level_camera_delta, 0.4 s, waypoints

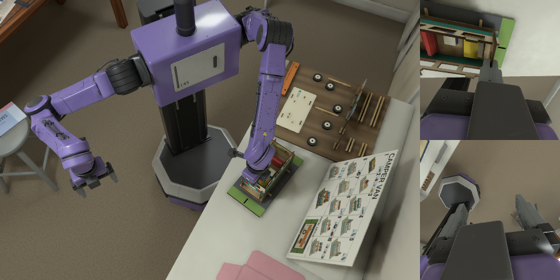R -377 1068 447, 0 100 0, -89 0 -47, 94. L 121 1169 498, 0 100 0, -64 0 -77, 3. Base. Camera 1298, -2 87 49, 100 3 0

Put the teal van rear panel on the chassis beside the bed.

R501500500 L501523500500500500497
